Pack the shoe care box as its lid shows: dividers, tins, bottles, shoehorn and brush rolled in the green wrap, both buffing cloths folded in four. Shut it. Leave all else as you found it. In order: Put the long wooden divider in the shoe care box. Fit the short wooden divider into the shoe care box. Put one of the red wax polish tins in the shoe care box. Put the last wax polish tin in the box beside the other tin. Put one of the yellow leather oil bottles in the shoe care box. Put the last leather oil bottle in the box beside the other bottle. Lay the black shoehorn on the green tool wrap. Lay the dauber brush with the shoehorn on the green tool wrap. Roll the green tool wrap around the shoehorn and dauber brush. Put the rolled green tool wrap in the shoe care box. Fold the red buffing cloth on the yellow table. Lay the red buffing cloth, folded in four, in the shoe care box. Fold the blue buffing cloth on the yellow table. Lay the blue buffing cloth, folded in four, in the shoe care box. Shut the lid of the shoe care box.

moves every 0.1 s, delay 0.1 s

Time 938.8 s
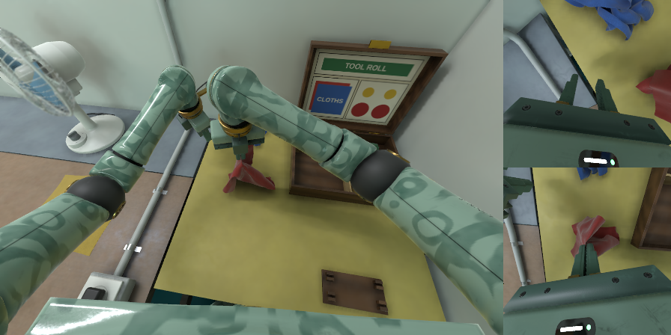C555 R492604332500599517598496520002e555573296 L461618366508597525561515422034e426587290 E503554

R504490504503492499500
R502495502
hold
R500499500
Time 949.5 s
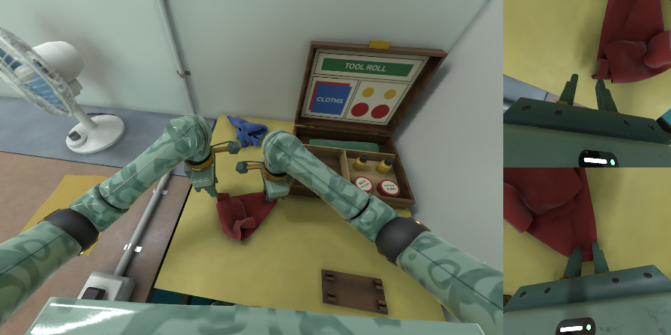C555 R511638318492600499479500598020e572598276 L472627321509600501513500401034e414595277 E503554

R500502500500500501495
hold
hold
hold
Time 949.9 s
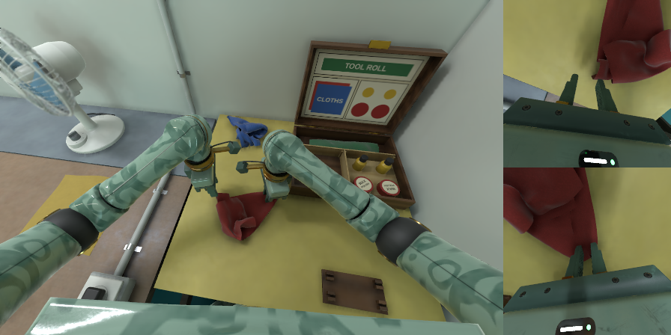C555 R511638318491600499479500598015e572598276 L472627321509600501512500401034e413595277 E503554

R500502500500500500494
hold
hold
hold
R500503499500500500497
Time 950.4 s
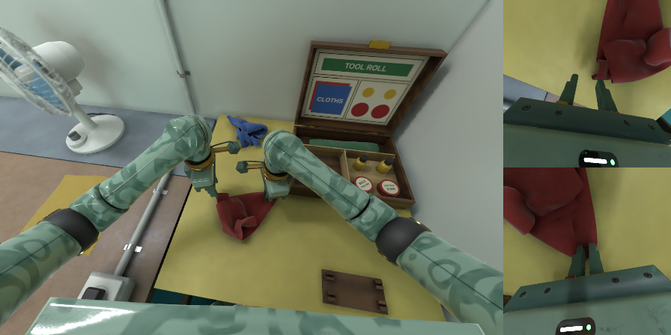C555 R511638318491600498479500598009e572598276 L472627321509600501513500401034e414595277 E503554

hold
R501502499500500500505
hold
R500502500500500500495
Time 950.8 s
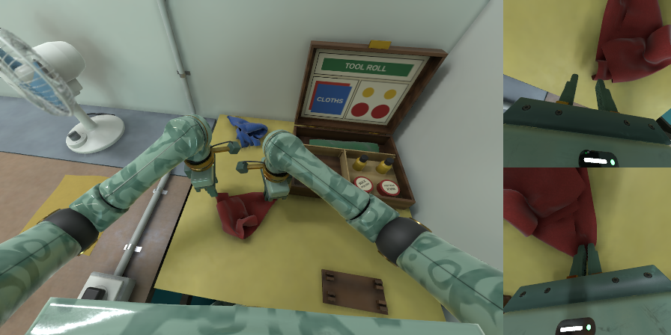C555 R511638318491600499479499598006e572598276 L472627321509600501513500401034e414595277 E503554

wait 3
R501503499
hold
hold
R500502499
hold
hold
L501500500
L503502499
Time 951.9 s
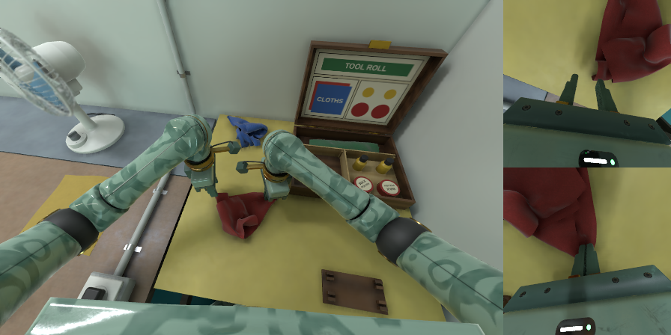C555 R511638318491600499479499598002e572598276 L472627321509600501513500401034e414595277 E503554

L504504499e506505497
L503505500
L503504500
L504504500
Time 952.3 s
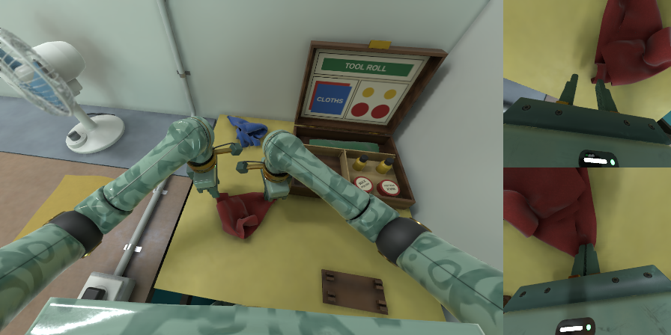C555 R511638318491600499479499598002e572598276 L473629321509600501512500401034e415596276 E503554

L504504499
L504504499
L504504500
L504504500
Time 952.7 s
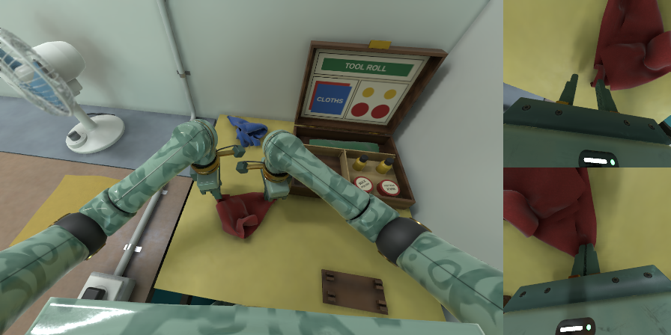C555 R511638318491600499479499598002e572598276 L475631321509600501513500401034e417597276 E503554

L503504499
L503505499
L503505500
L503505500
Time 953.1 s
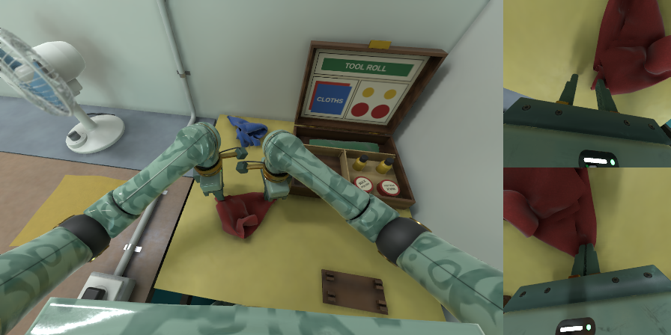C555 R511638318491600499479499598002e572598276 L477633321509600501513500401034e419599275 E503554

L503504500
L503504500
L503504500
hold
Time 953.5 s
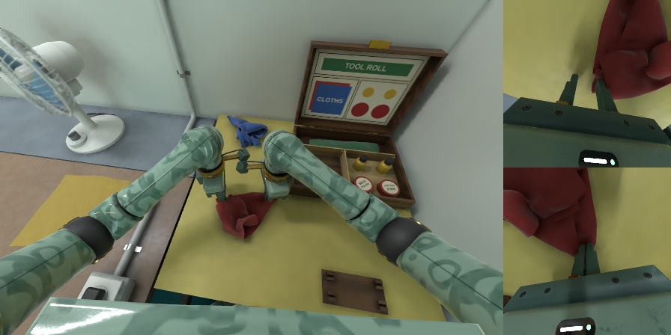C555 R511638318491600499479499598002e572598276 L478635321509600501513500401034e420599275 E503554

hold
hold
L500500499
hold
L500501500
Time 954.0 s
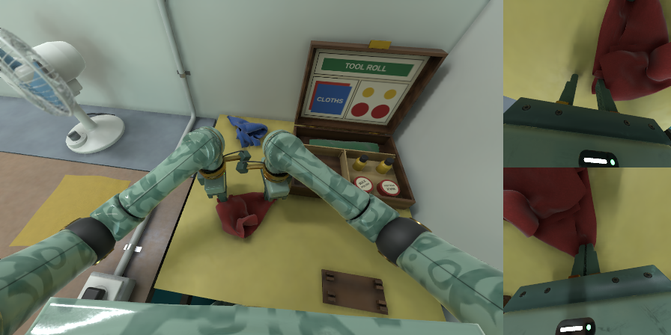C555 R511638318491600499479499598002e572598276 L478635321509600501513500401034e420600274 E503554

L500501500
L498501500
L494501499
L491501499
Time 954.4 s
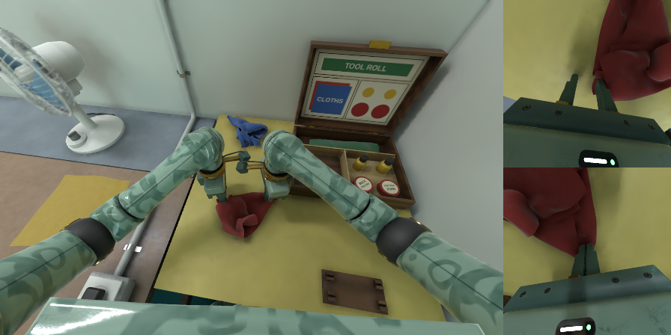C555 R511638318491600499479499598002e572598276 L478636321509600501513500401034e420600274 E503554

L490501499
L490501499
L490501499
L490501499
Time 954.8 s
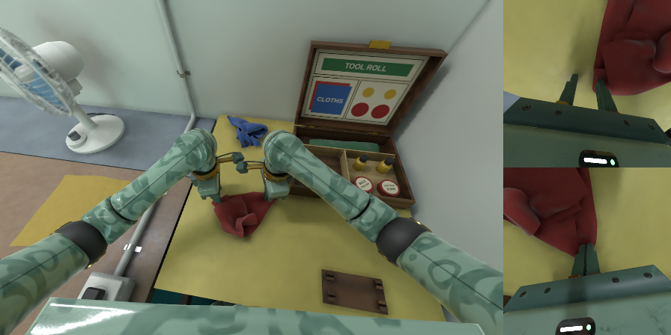C555 R511638318491600499479499598002e572598276 L474636321509600501512500401034e417600273 E503554

L490501499
L490501499
L490502499
L489502499
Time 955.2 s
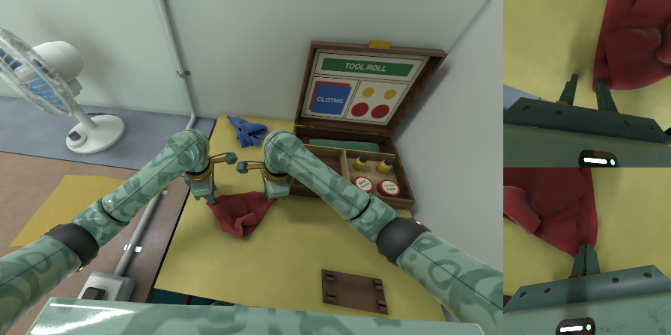C555 R511638318491600499479499598002e572598276 L469636320509600501513500401034e414599271 E503554

L489502499
L492502499
hold
L498501500
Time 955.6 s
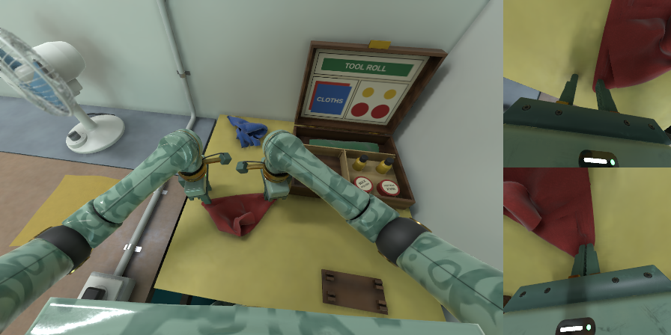C555 R511638318491600499479499598002e572598276 L466637320509600501513500401034e411599270 E503554

hold
hold
L500499500500500500496
L500497498
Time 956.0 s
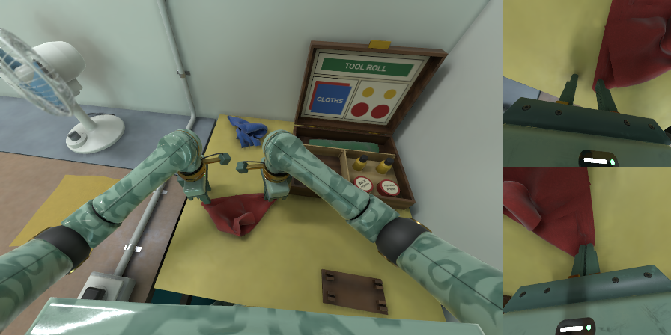C555 R511638318491600499479499598002e572598276 L466636320509600501513500401034e410599270 E503554

L501496496
L502496493500499501500
L502497491500497501495
L502499489500496500500
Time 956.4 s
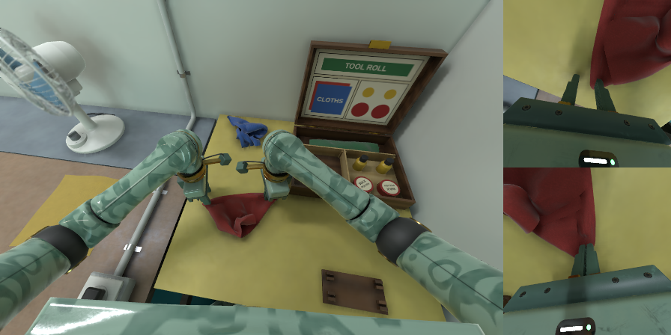C555 R511638318491600499479499598002e572598276 L466635318509600501514500401025e410598270 E503554

L502500489500497500500
L502502491500498500500
L502504494
L501504497
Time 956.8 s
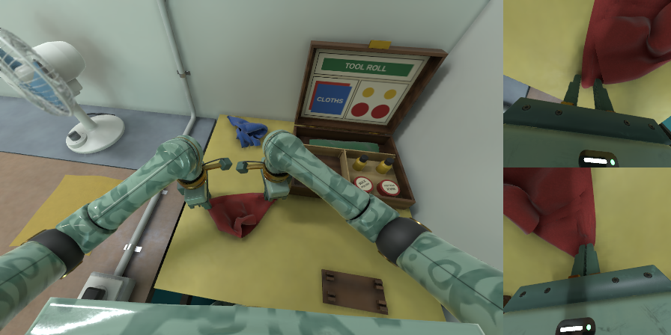C555 R511638318491600499479499598002e572598276 L467636314508600502518500402025e408599268 E503554

hold
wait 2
L500500500
L500501500
L500502500
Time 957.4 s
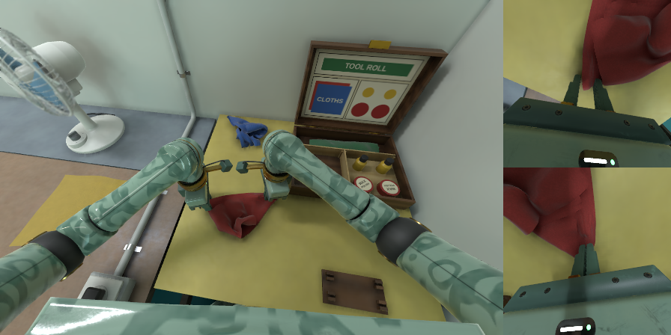C555 R511638318491600499479499598002e572598276 L467636313509600501518500402025e408599267 E503554

L500503500
hold
hold
L500503500500500500493
L500503499
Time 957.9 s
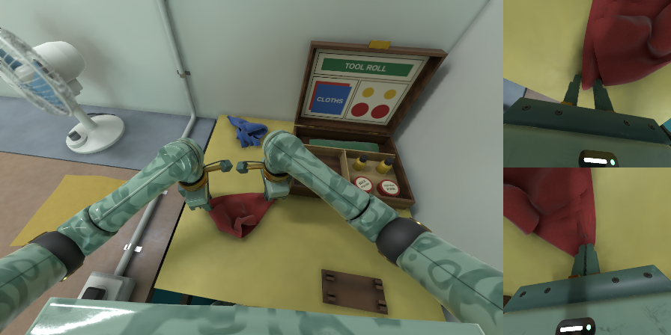C555 R511638318491600499479499598002e572598276 L467637314509600501518500402025e409599267 E503554

hold
R501502500 L499502500
L499502500500500500496
hold
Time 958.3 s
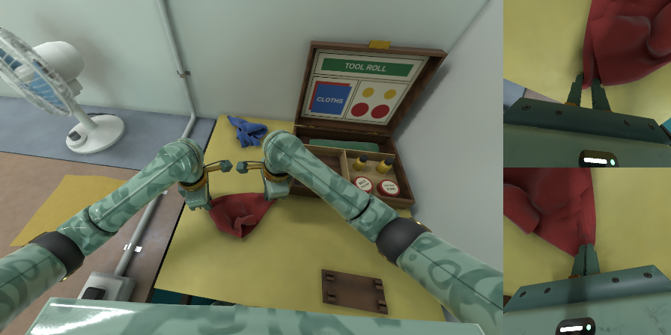C555 R511638318491600499479499598002e572598276 L467637313509600501518499402018e408599267 E503554

hold
hold
L500502500501500501495
hold
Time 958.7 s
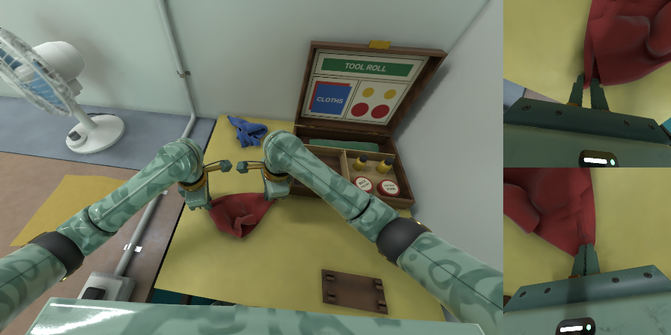C555 R511638318491600499479499598002e572598276 L467637313509600501518499402011e408599267 E503554

hold
hold
L499502499500500500496
hold
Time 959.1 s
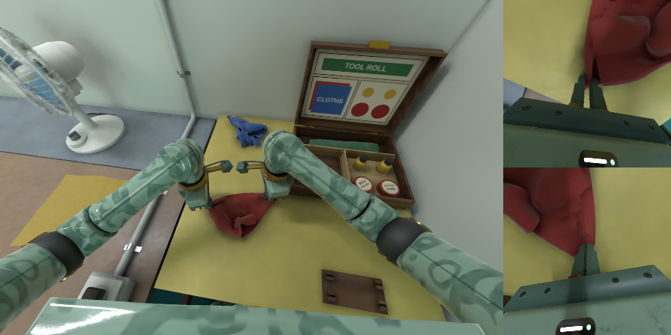C555 R511638318491600499479499598002e572598276 L468637313509600502518500402008e409599267 E503554

hold
L500503500
hold
hold
L500502499
hold
hold
hold
L500503499
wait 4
L499502499
hold
L500503500
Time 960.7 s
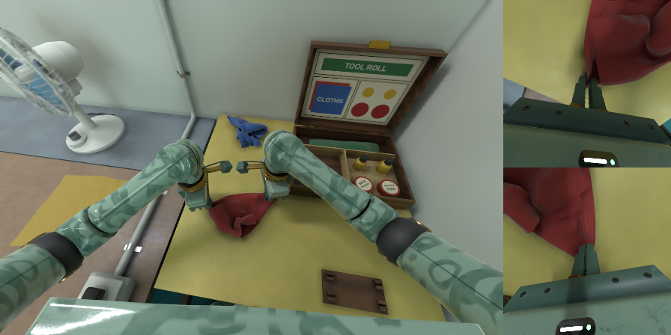C555 R511638318491600499479499598002e572598276 L467637313509600502518500402008e408599267 E503554

hold
hold
L500502499
hold
hold
hold
L500503500
hold
hold
L500502499
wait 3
L500503500
hold
hold
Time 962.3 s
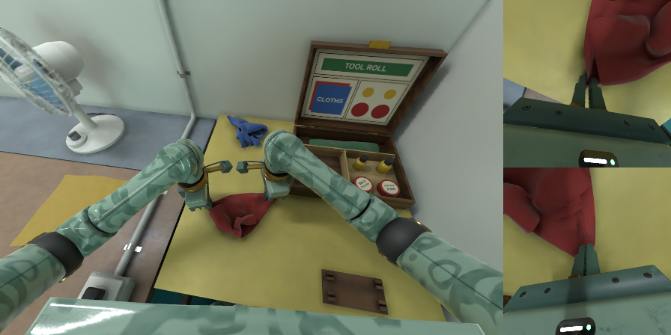C555 R511638318491600499479499598002e572598276 L467637313509600502518500402008e408599267 E503554

hold
L500502499
hold
hold
hold
L500503500
hold
hold
hold
L500502499
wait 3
L500503500
hold
hold
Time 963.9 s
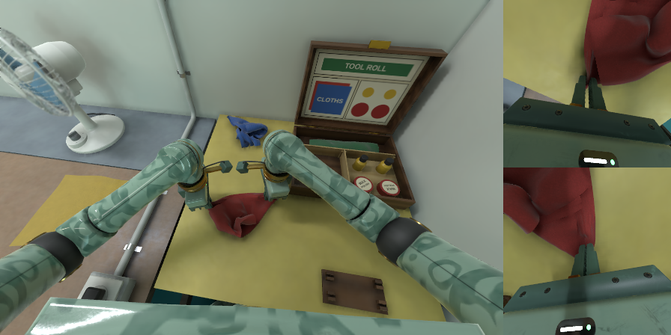C555 R511638318491600499479499598002e572598276 L467637313509600502518500402008e408599267 E503554

L500502499
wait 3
L500503500
hold
hold
L500502499
hold
hold
R501497500 L500497501
R501492501 L500492502
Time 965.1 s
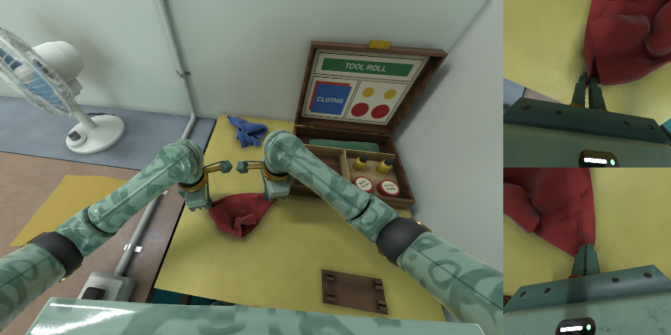C555 R511638318491600499479499598002e572598276 L467637313509600502518500402008e408599267 E503554

R500489501 L500489504
R500488501 L500488504
R500486502 L500486506
R501485504 L500485509
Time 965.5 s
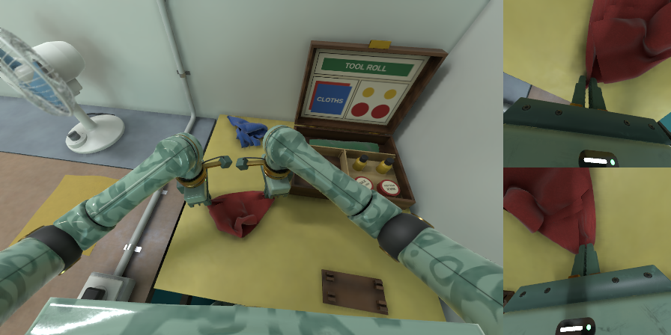C555 R511634319491600499479499598002e573596277 L467633314509600502518500402008e408597270 E503554

R501485504 L500485511
R501484504 L499485511
R500484504 L499484511
R500485504 L499485510
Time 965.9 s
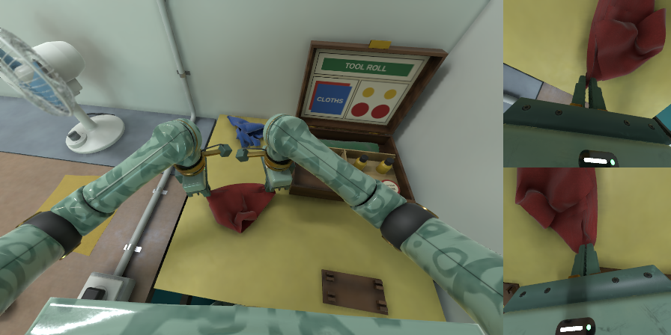C555 R511627320491600499479499598002e573592281 L467626319509600502518500402008e407593276 E503554

R500490503 L500491506
L500497502
L500499500
R500500499
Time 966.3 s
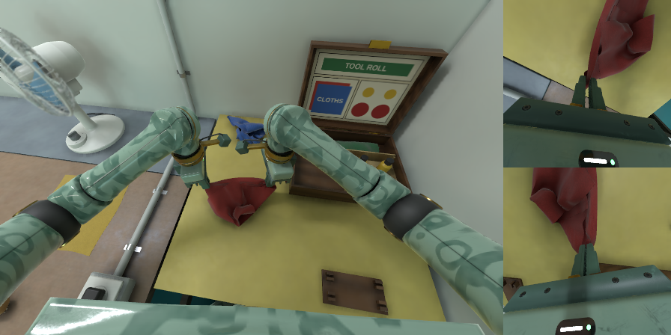C555 R511623322491600499479500598002e574589284 L467622321509600502518500402008e407590279 E503554

hold
hold
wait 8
R500495502502502500500 L500496503502502500500e503502500
R500490505504504500500e500498502 L500491507504504500500
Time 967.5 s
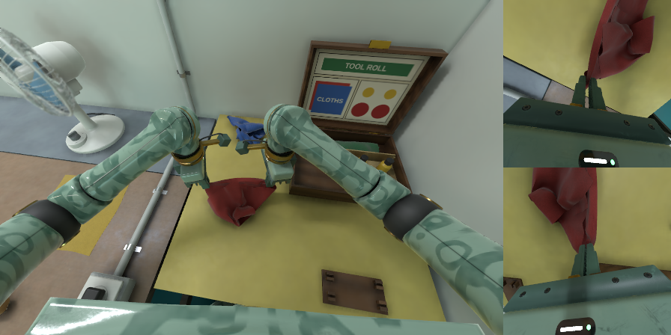C555 R511623322491600499480499598002e574589284 L467622322509600502518500402008e407590279 E503554

R500485507506507499500e500496503 L501486511506505500500
R500483508507509499500 L501483513507505501500
R500481509508509500500 L500482514508506501500
R501481509508509500500 L500482514508506501500
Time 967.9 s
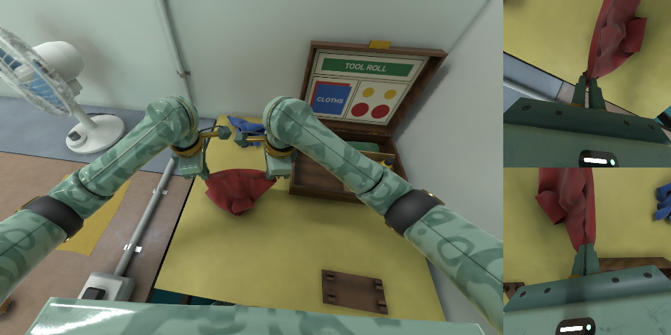C555 R511617325492599509490490599002e574587285 L467616327508599510510509401008e408589281 E503554

R501481509508509500500 L501482514508506500500
R501481509508509500500 L501482514508506500500
R501481509508509499500 L501482514509506500500
R501480509508509499500 L501481514509506501500e506500504
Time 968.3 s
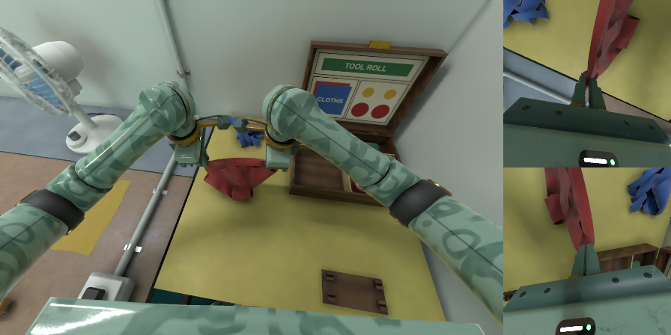C555 R512609329494597522503479598002e575583288 L467608333509597521501521402008e409587283 E503554

R501480510508509500500e498491507 L501481514508507501500
R501478511509508500500 L501479515508506500500
R501476512510505500500e503484509 L502477516510504499500
R502474513511502500500e506480510 L502475516511503498500
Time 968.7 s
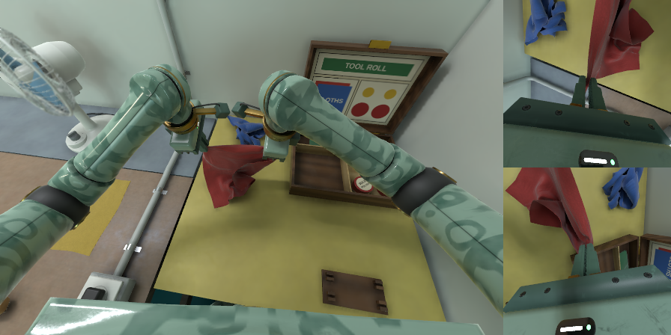C555 R512600334498594534515466593002e575579292 L467600339511594532493533406008e411586285 E503554

R503473515511500500500 L502473517511502497500
R503471516512499500500 L502471517512501497500
R502470516512498499500 L502471517512501497500
R502470516512498499500 L503471517512501497500
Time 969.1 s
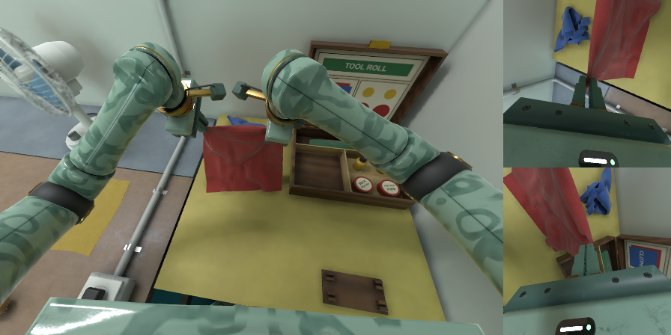C555 R513588340498587549515451586002e577572295 L468588346515587547492548413008e412585287 E503554

R502470517513499499500 L503470517512501497500e508499505
R503471516512499500500 L502471516512502497500e508499504
R502476512510499500500 L501477513509501498500e506499503
R502484508507499500500 L501483509507500499500
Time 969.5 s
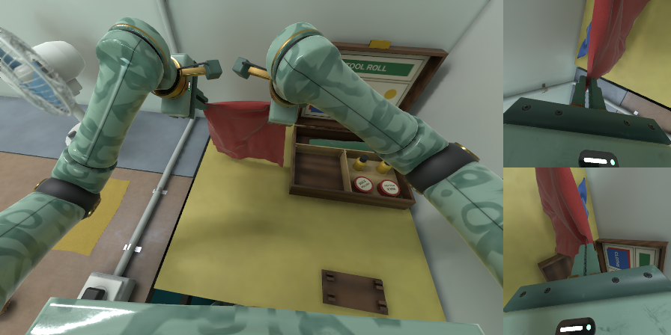C555 R514576348497577563513437577002e577568297 L469576354520577560492563422008e415584289 E503554

R501492504 L501491504504500499500
hold
hold
hold
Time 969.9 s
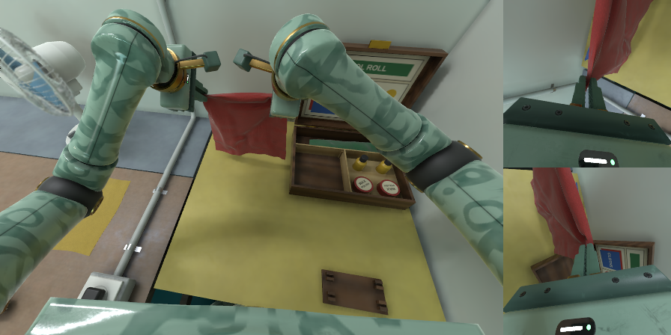C555 R514573349497575567512434574002e577567297 L469573355520574564493566425008e416583290 E503554

hold
hold
hold
hold
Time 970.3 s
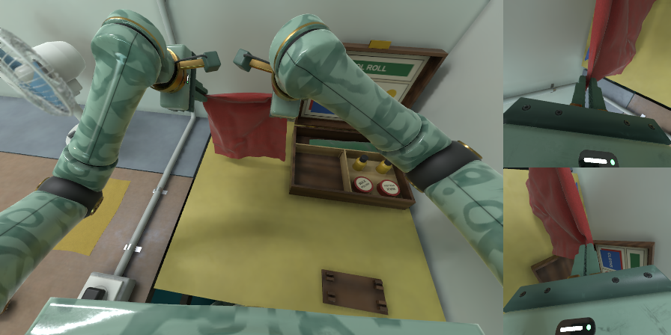C555 R514573349497575567512434574002e577567297 L469573355520574564493566425008e416583290 E503554

hold
hold
hold
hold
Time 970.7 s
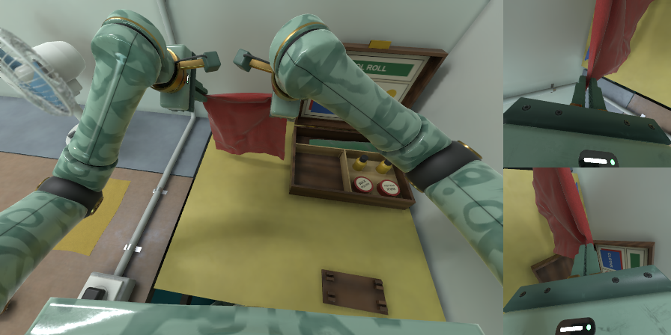C555 R514573349497575567512434574002e577567297 L469573355520574564493566425008e416583290 E503554

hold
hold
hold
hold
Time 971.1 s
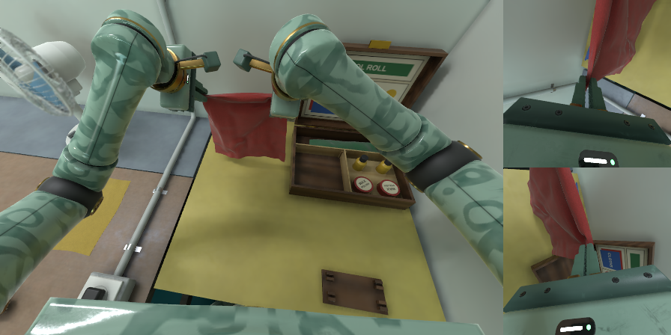C555 R514573349497575567512434574002e577567297 L469573355520574564493566425008e416583290 E503554

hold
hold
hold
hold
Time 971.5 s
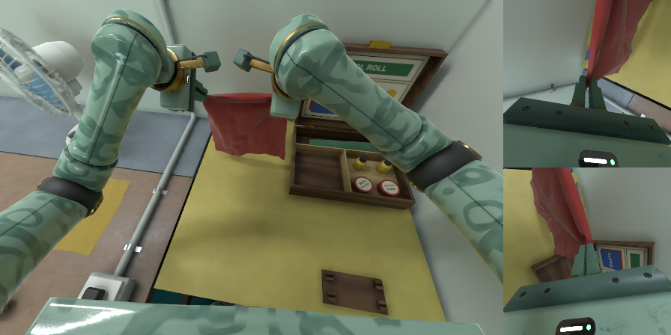C555 R514573349497575567512434574002e577567297 L469573355520574564493566425008e416583290 E503554

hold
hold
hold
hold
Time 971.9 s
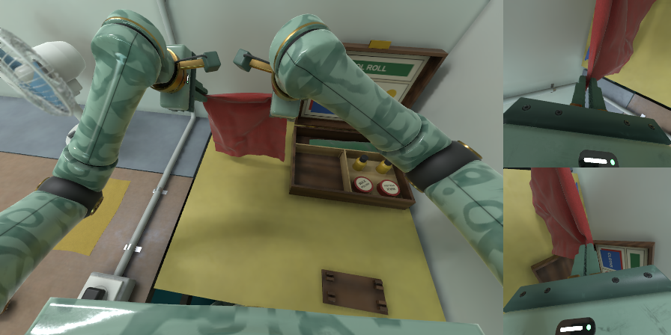C555 R514573349497575567512434574002e577567297 L469573355520574564493566425008e416583290 E503554

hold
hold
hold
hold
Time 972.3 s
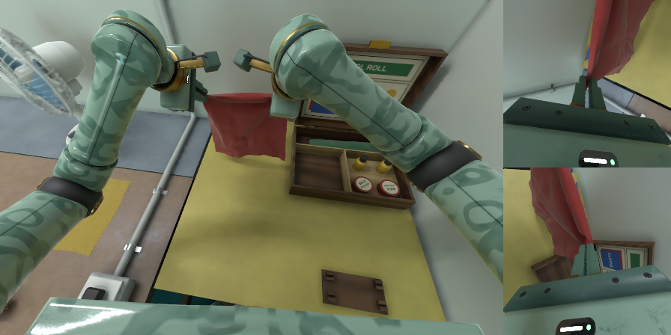C555 R514573349497575567512434574002e577567297 L469573355520574564493566425008e416583290 E503554

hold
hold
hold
R500503497 L500501496499500501500
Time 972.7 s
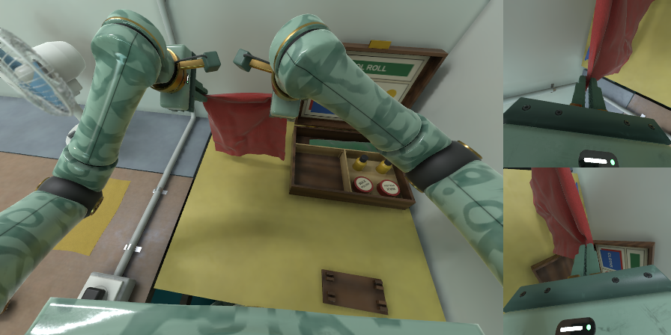C555 R514573349497575567512434574002e577567297 L469573355520574564493566425008e416583290 E503554

R500508493499500500500 L500502493498500501500
R500513490497501499500 L500503490497500501500
R500516488496501499500 L500505488497500501500
R500517487496500500500 L500507486496501501500
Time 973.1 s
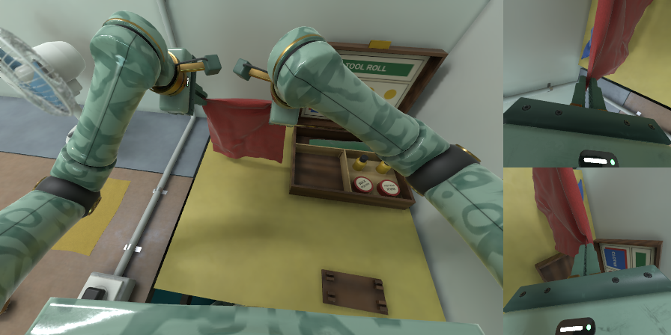C555 R514577346498576565512436576002e578569296 L469574352519577561492564423008e415583290 E503554

R500516486496500500500 L500508486496501501500
R499515486496500500500 L500510485496500502500
R498515485496500500500e500509496 L498512485496500502500
R498515485496500500500e500509496 L498513485495500501500
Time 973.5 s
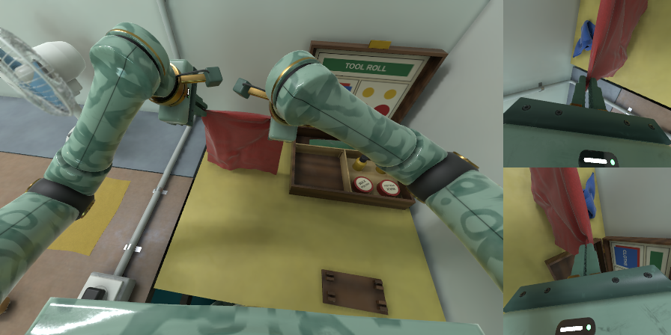C555 R514584341498580560512441580002e579572295 L469579346518580557490559420008e413583289 E503554

R498515485495500500500e500507496 L498515485495500501500
R498515485495500499500 L498515484496500502500
R498515484496500500500 L498514484496500502500e495505492
R497514484496500500500 L497514484496500501500e495505493
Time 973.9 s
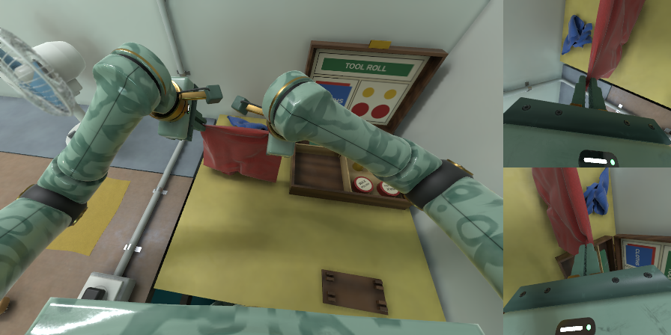C555 R513591334498584555512446583002e579575293 L469585340516584552489554417008e410584286 E503554

R498514485496500500500 L498514484496500501500e493504493
R498514485496500500500 L497515484495500501500e493504493
R498514484496500500500 L498513484496500501500
R498514483496500500500 L498513484496500501500
